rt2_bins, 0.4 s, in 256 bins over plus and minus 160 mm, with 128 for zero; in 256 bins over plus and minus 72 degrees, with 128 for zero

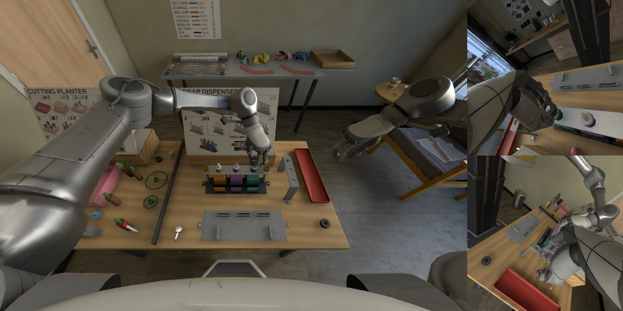R 473 -385 273, 0 0 -100, -10 99 0, 28, tips 15 29 134, 25 72 135, 7 73 135, -11 43 71. L 520 -85 192, -1 0 -100, 81 59 -1, 28, tips 15 -26 134, 25 -70 136, 7 -70 135, -11 -46 60. Base. Head 0 50. Camera 133 -3 685, 64 0 -77, 0 -100 0

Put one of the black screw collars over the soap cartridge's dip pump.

0 128 128 128 128 128 128 186 128 128 128 128 128 128 128 128 128 128 128 128 127 126 121 128 129 128 224 128 128 128 128 128 128 128 128 128 128 128 128 128 128 128 128 128
